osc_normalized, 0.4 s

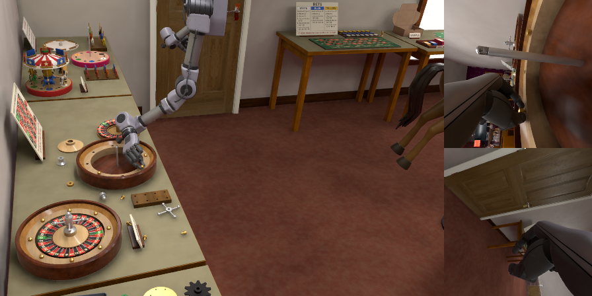R 39 -718 189, -67 -5 -74, -16 -96 22, 10, tips 15 29 124, 22 64 126, 5 44 74, -11 40 66, -27 38 59. L 264 464 63, -64 39 -67, -32 -92 -23, 1, tips 14 -35 125, 21 -58 126, 5 -44 66, -12 -42 59, -28 -40 53. Base. Camera 149 2028 1078, -12 -86 -50, -99 9 9

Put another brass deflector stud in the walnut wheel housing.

[0.000, 0.000, 0.000, 0.000, 0.000, 0.000, 0.79, 0.000, 0.000, 0.000, 0.000, 0.000, 0.000, 0.000, 0.000, 0.000, 0.000, 0.000, 0.000, 0.000, 0.000, 0.000, 0.000, 0.000, 0.000, 0.000, 0.000, 0.000, 0.94, -0.006, 0.025, 0.006, 0.001, -0.032, 0.009, 0.000, 0.000, 0.000, 0.000, 0.000, 0.000, 0.000, 0.000, 0.000, 0.000, 0.000, 0.000]
